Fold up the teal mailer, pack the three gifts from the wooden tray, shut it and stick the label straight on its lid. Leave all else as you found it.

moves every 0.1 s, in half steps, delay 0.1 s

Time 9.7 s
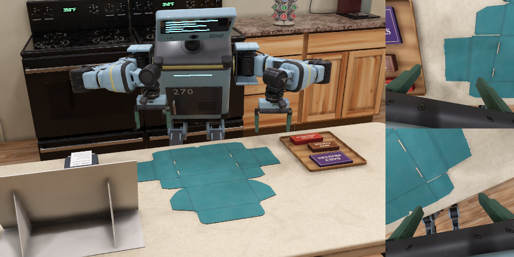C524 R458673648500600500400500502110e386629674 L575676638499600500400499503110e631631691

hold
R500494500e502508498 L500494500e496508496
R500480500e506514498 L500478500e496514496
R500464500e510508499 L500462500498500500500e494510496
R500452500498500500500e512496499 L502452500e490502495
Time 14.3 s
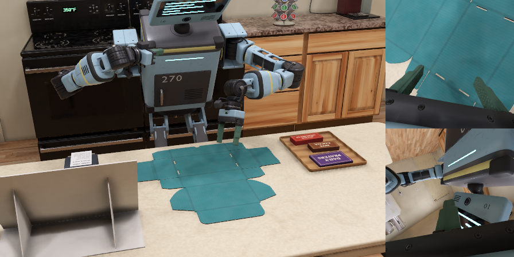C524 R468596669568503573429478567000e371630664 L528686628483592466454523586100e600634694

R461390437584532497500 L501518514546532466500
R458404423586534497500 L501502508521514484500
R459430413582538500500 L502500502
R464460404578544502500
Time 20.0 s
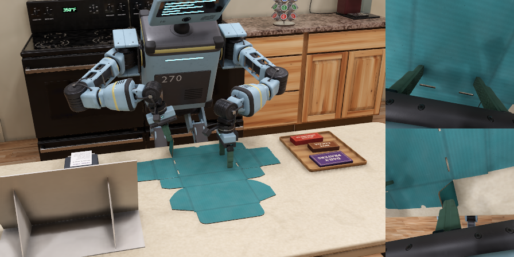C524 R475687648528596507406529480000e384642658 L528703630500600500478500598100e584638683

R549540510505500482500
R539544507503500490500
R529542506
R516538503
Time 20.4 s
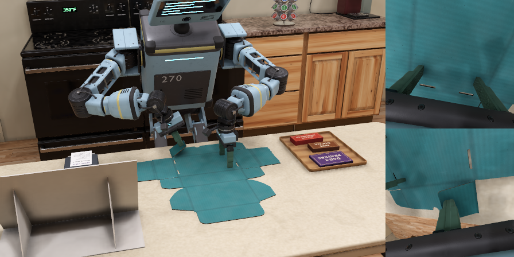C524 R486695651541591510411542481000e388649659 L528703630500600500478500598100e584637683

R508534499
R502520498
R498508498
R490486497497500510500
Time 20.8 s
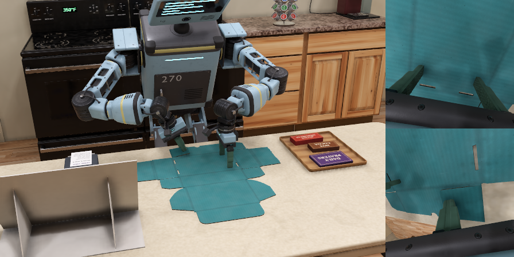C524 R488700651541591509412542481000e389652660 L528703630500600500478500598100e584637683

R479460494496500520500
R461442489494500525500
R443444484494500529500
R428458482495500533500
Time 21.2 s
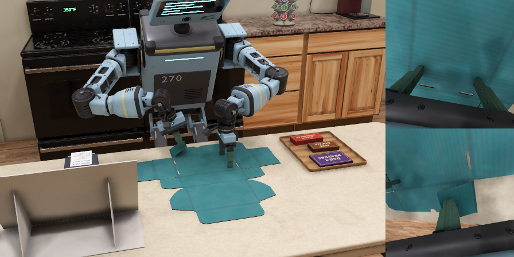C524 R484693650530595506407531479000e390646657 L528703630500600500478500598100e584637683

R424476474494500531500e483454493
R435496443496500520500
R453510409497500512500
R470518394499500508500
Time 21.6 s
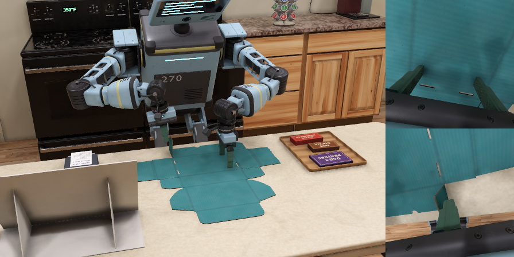C524 R469687643511599502403511479000e387638655 L528703630500600500478500598100e584638683

R481520389498500506500
R489520388498500506500
R495518388
R499518386498500504500e558490477
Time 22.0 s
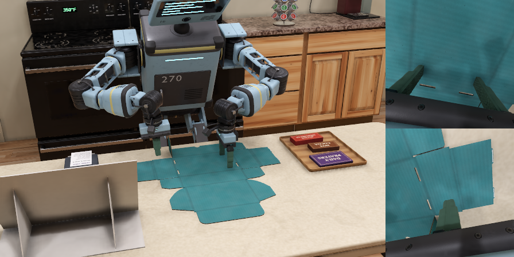C524 R463691620505600502402505479000e391637653 L528703630500600500478500598100e584638683

R499520390496500506500
R500528398496500506500
R503538409496500504500
R505544441
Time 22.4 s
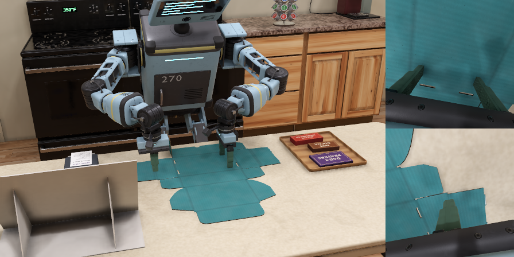C524 R463695597501600501402502479000e406636649 L528703630500600500478500598100e584637683

R506544475
R506532494
R510516499
R514506501
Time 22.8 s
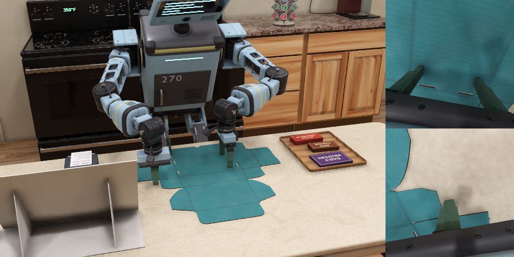C524 R464703589501600500402501479000e414639648 L528703630500600500478500598100e584637683

R518504503
R516504503
hold
hold
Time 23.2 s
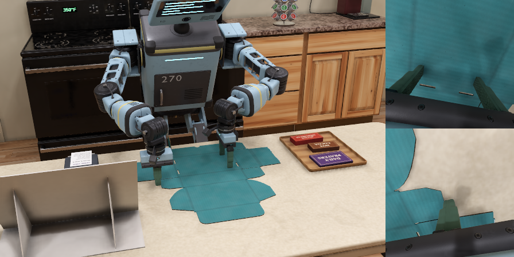C524 R466703590500600500402500479000e416639648 L528703630500600500478500598100e584637683

R508498501
R508490501
R510480501
R512472501
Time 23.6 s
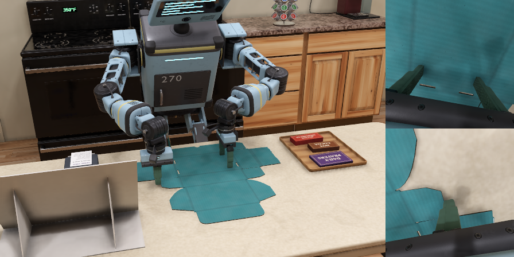C524 R466702590500600500402500479000e416639648 L528703630500600500478500598100e584637683

R518466503
R522462504502498494500e500478494
R533460507503498490500
R541460509505500486500
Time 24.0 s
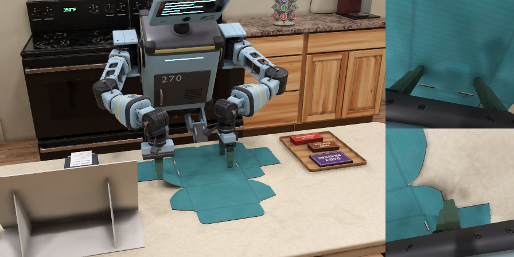C524 R468694590502600500402501478000e415635647 L528703630500600500478500598100e584637683

R551466512504500480500
R559476513506500477500
R563488513506500475500
R565494511506500473500
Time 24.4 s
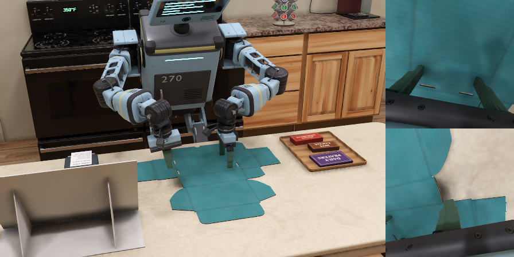C524 R479687593516599504404516479000e416634647 L528703630500600500478500598100e584638683

R563508511506500471500
R563520511506500471500
R555532512506500475500
R549540510505500482500
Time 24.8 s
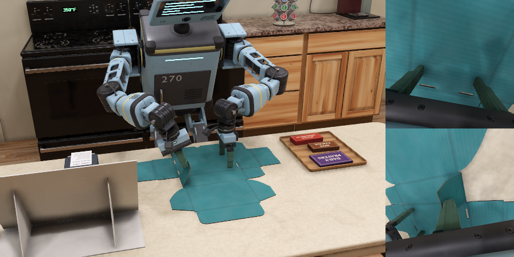C524 R492689596535593508409536480000e420638648 L528703630500600500478500598100e584637683

R539544507503500490500
R528542504e524512504
R518538503
R508534499
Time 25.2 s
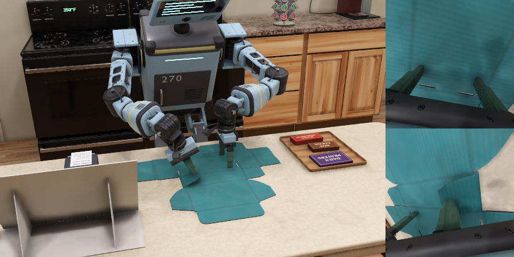C524 R500698597541591509412542481000e425644649 L528703630500600500478500598100e584638683

R502522500
R498508498498500502500
R490486497497500510500
R479462494497500518500
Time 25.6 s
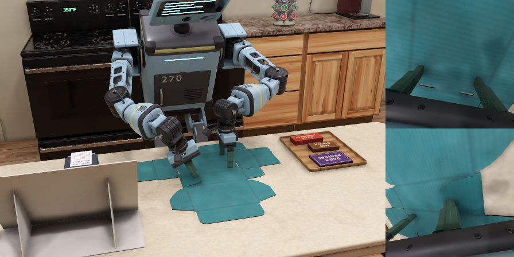C524 R500700598540591509411541480000e426645649 L528703630500600500478500598100e584638683

R459444489496500526500
R443442484492500531500
R428458482492500531500
R422472482494500531500
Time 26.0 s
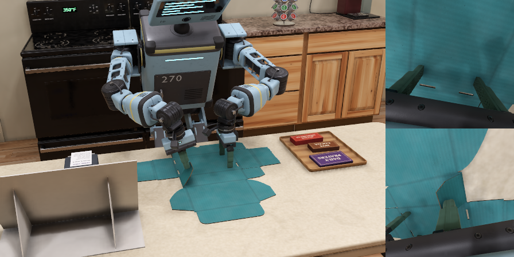C524 R491688595522598504405522479000e424637647 L528703630500600500478500598100e584638683

R433468495494500531500e477462494
R450456508494500527500
R475470508497500516500
R492494503
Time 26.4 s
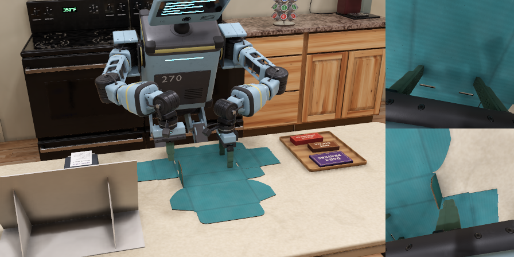C524 R477680595501600499402501478000e418629646 L528703630500600500478500598100e584637683

hold
hold
hold
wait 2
R502502496
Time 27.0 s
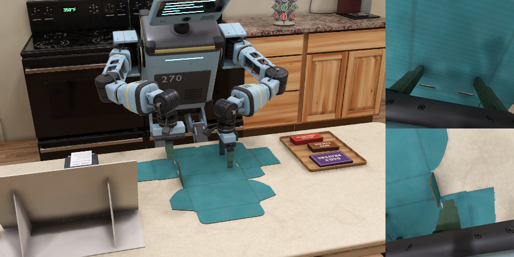C524 R477680596500600500402500478000e418628646 L528703630500600500478500598100e584637683

hold
hold
hold
R513500515500474500540 L506490506500474500460
R526500530500448500540 L515462511498448500460
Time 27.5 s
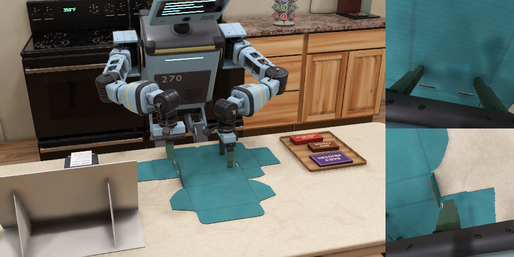C524 R477680595500600500402500478000e419628646 L528703630500600500478500598100e584637683

R533498540500440500540 L521444516496440500460
R533496542500438500540 L526450528498440500460
R531498540500438500540 L531470540500438500460e542486525
R529502538500440502540e506494500 L536490547502438500460
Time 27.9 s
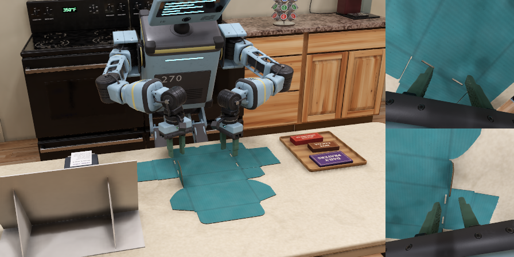C524 R484680603500600500420500440043e419629646 L533694634500600499440501580059e591635686

R525508538500440502540 L540500555500438500460
R519514537500438500528 L543506561500438500470
R511524535500440500500 L541510563500440500500
R506530532500440500500 L541510561500440500500
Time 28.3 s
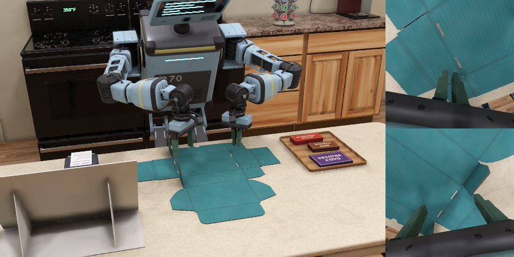C524 R489681611500600500456500410100e420629646 L541693646500600500410500544002e602635695

R502536532502440500500 L541510561500440502500
R500540532502440500500e490514503 L541512561500440502500
R500548528500446500500e492514503 L534524555502444500500
R500556524500456500500 L528536546502454500500
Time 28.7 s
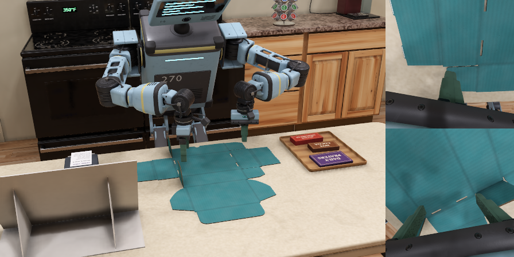C524 R490689618500600500500500400100e418633646 L550695659500600499400500501000e612637708

R499566514500474500500 L514540525500474500500
R500570506 L503536508500490500500e500508506
R500558502 L494524500
R500536500 L490510497
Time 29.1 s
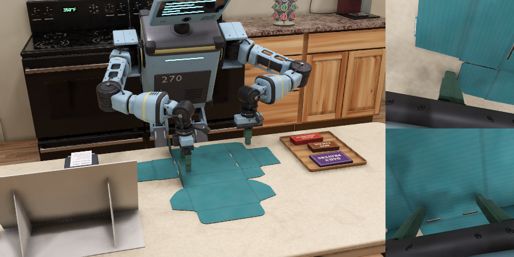C524 R490702622500600500522500402100e418639648 L554703665500600500402500478000e615640714

R500538500 L488504495
L485504493
L487504493
hold
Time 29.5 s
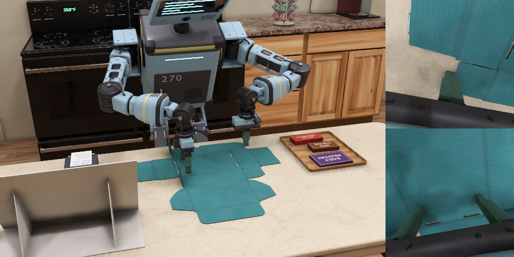C524 R490703622500600500522500402100e418639648 L552704665501600500402501478000e613640712

hold
L494498494
L494490494
L492478495
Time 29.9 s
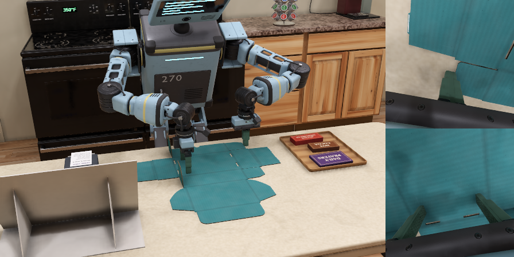C524 R490703622500600500522500402100e418639648 L552703665501600500402501478000e613641711

L489472493
L485468493498502504500
L479462492498502506500
L471460490499500510500
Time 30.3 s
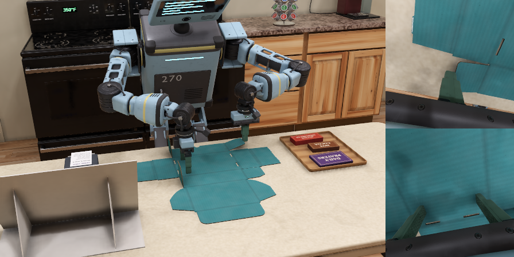C524 R490703622500600500522500402100e418639648 L551698665501600500402501478000e613639711

L461462487497500516500
L451468486496502520500
L445476484496502524500
L440486483494500527500
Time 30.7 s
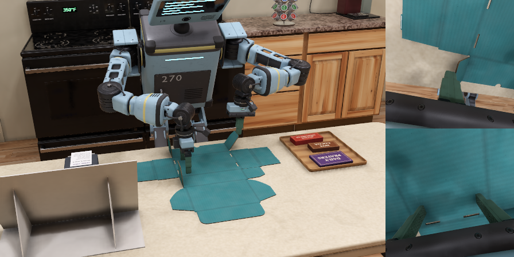C524 R490703622500600500522500402100e418639648 L542688663489599498403489479000e612637709

L438494481494500527500e491510491
L438508481494500527500
L440518481494500527500
L445532484496500524500
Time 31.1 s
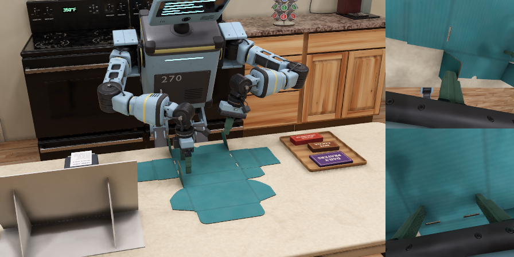C524 R490703622500600500522500402100e418639648 L529688660470595493407469479000e610640707

L451540486496500520500
L463544487
L473542490
L485540491500500502500
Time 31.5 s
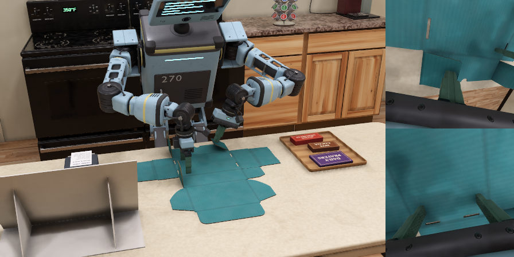C524 R490703622500600500522500402100e418639648 L520695658459591491411458480000e607647706

L494534494
L500522496
L502508496502500498500
L510486499503500490500
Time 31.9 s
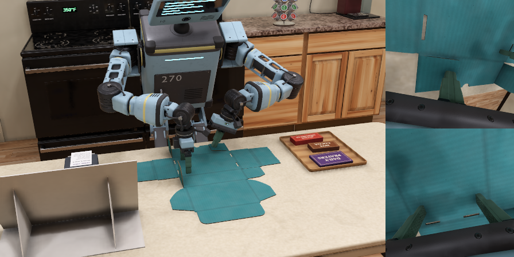C524 R490703622500600500522500402100e418639648 L517700658458590490412457481000e605651706

L522460502504500480500e500462478
L541444505506500473500e504446476
L557446510508500471500
L573462512508500469500
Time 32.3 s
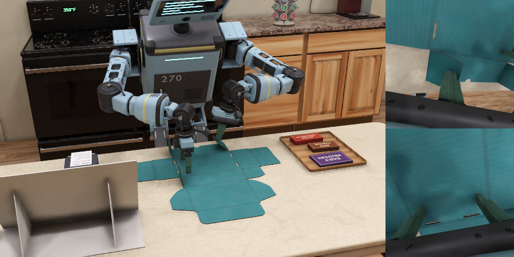C524 R490703622500600500522500402100e418639648 L524691659473596494406473480000e605644702

L581478508508500471500
L582496474506500479500
L581512436503500488500
L574520416504500494500
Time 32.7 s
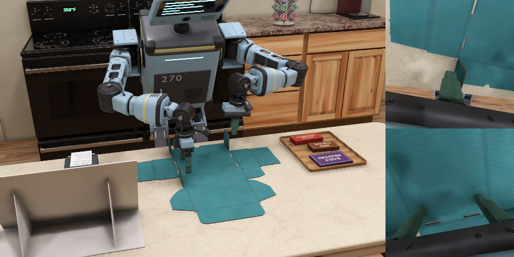C524 R490703622500600500522500402100e418639648 L540687657491600498403490479000e608636703

L567520407502500494500e486490481
L557518401502500494500
L552518398502500494500
L548522396502500494500
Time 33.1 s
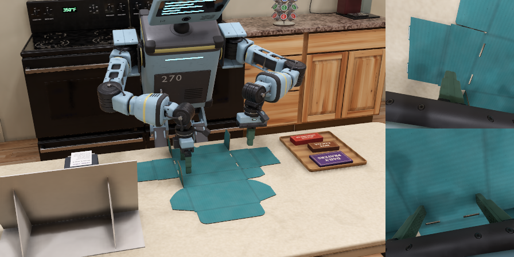C524 R490703622500600500522500402100e418639648 L554691637495600500402495479000e606635700

L546522398
L543530402500500496500
L537540413500500494500
L521544440
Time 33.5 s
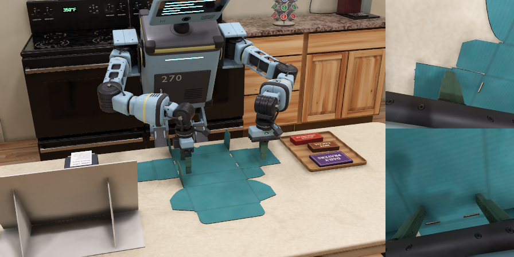C524 R490703622500600500522500402100e418639648 L563695619498600501402498478000e595636690

L504544472e473508484
L495534490
L491518493
L487508493
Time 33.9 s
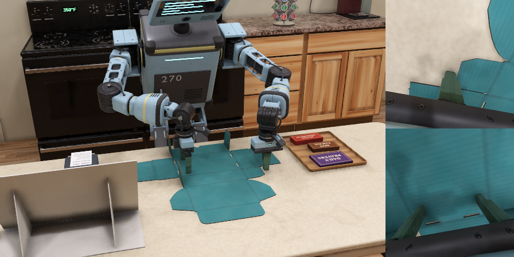C524 R490703622500600500522500402100e418639648 L565704612500600500402500478000e587637685

L483504493
hold
L490504495
hold
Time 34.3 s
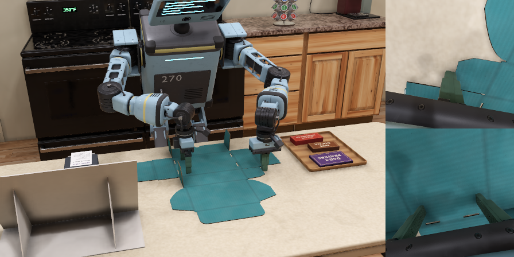C524 R490703622500600500522500402100e418639648 L564704612501600500402501478000e586638684

hold
L492496495
L494488494
L492482495
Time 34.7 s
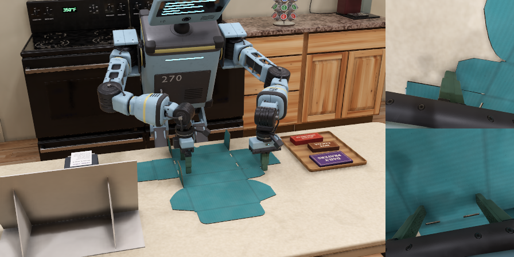C524 R490703622500600500522500402100e418639648 L564703611501600500402501478000e586638684

L490476495
L485470493498500504500
L479464492498500506500
L469462490499502510500
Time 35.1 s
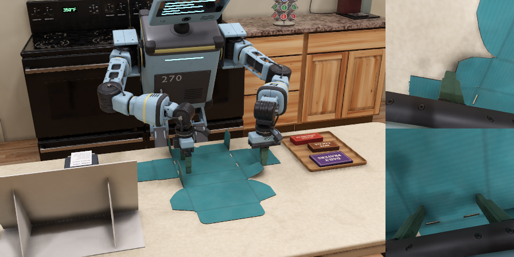C524 R490703622500600500522500402100e418639648 L563697611500600500402500478000e587635684

L461462487497502514500
L451470486496500520500
L445476484496500524500
L440488483496500524500
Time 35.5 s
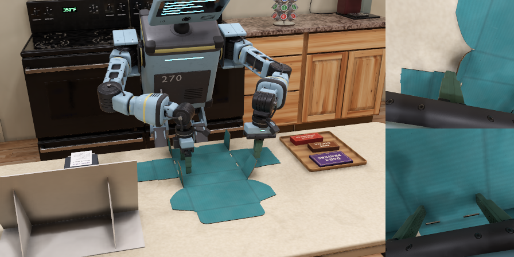C524 R490703622500600500522500402100e418639648 L554688609489599497403488478000e587633684

L438496483494500527500
L436510483494500529500e490516499
L438522481494500527500
L444534482494500523500
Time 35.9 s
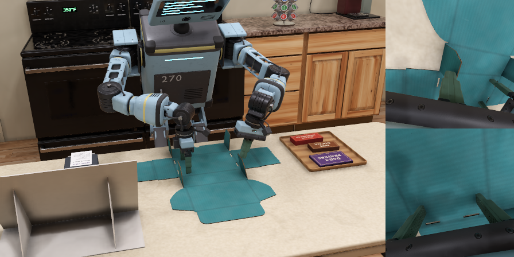C524 R490703622500600500522500402100e418639648 L540688606470595493407469479000e584635683

L453542486496502520500
L463546487
L473544488
L483540491
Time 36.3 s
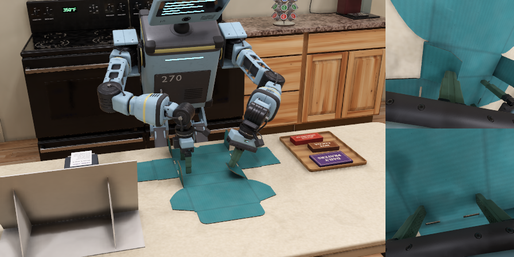C524 R490703622500600500522500402100e418639648 L531696604459591491411458481000e579642682

L494536494
L500524496
L504508498
L512486499503498492500
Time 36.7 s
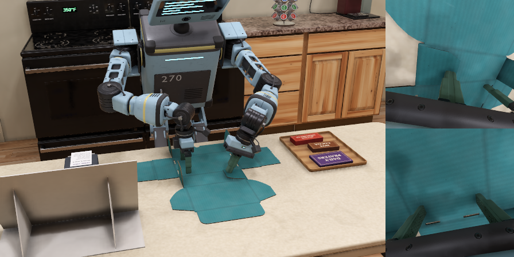C524 R490703622500600500522500402100e418639648 L529701604459591491411458481000e576644682

L524460502505498482500
L542444505506500473500
L559446509508500469500e520446494
L571460513507500467500
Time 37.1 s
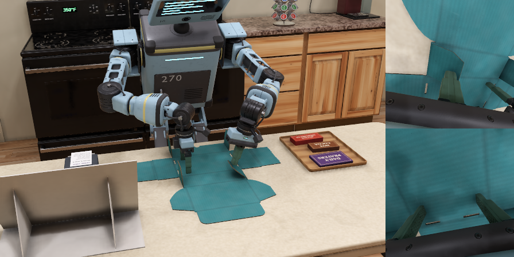C524 R490703622500600500522500402100e418639648 L536692605473596494406472479000e578639681

L577474516508500469500
L562470523508500471500
L540460527508500473500
L519472517505500484500
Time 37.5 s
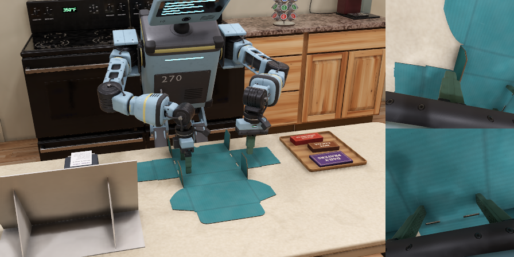C524 R490703622500600500522500402100e418639648 L549683610495600498402495479000e583630681

hold
hold
hold
hold
hold
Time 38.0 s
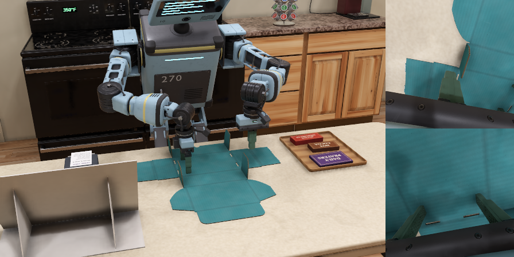C524 R490703622500600500522500402100e418639648 L551681612500600499402500479000e585628682

hold
L501506492
hold
hold
hold
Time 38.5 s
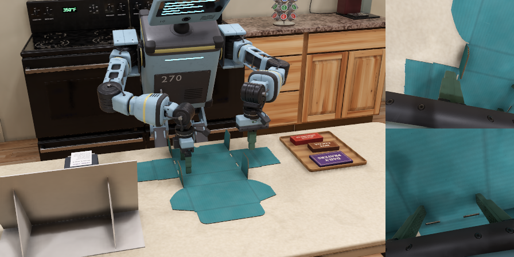C524 R490703622500600500522500402100e418639648 L551681611500600499402500479000e584628681

L497504490502530500540
L493504487502558500540
L489504485502570500540e483490491
L491504485502570502540
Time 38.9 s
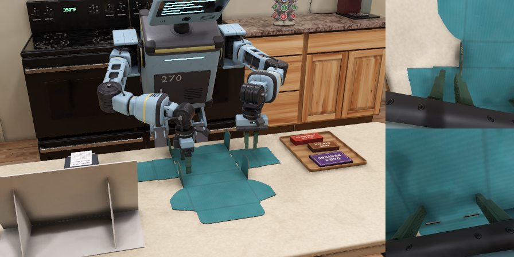C524 R490703622500600500522500402100e418639648 L550681610500600500400500507026e582628680

L491504485500570502540
L491506485500570500538
L493506485502570500500
L493506487502570500500
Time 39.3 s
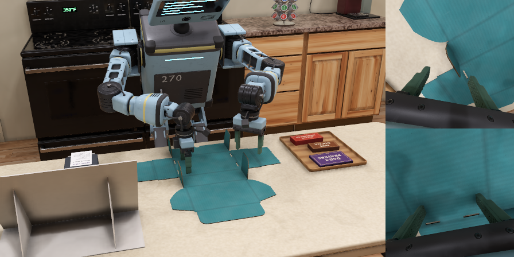C524 R490703622500600500522500402100e418639648 L548681608500600500417500556083e579627679

L493506489500570502500
L493510489500570502500e487494493
L493514487502568500500
L493524487502560500500
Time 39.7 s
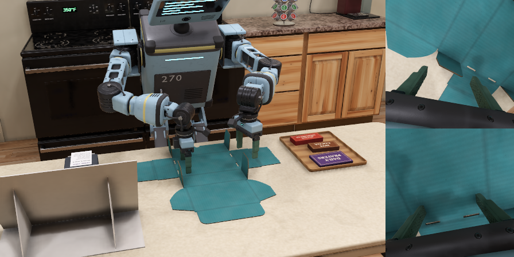C524 R490703622500600500522500402100e418639648 L546682606499600501457499590086e575626677

L493560492500536500500
L494590496
L496568504
L497524512
